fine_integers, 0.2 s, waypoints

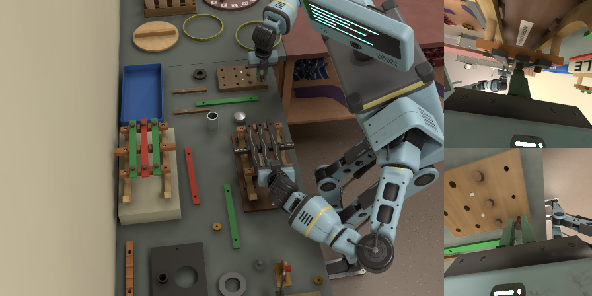R 349 -371 37, 1 0 -100, -100 0 -1, 14. L 406 122 112, 1 -88 -47, 100 0 1, 0. Base. Camera 660 1141 1459, -6 -63 -77, -99 11 -2
34932,-37135,3703,-22182,22172,-74,1432,40577,12177,11160,15641,15498,-9233,0,0,0,0

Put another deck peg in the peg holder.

34993,-37267,2603,-22287,22197,-7,31,40525,12176,9906,15789,15906,-9127,0,-27,8,-1
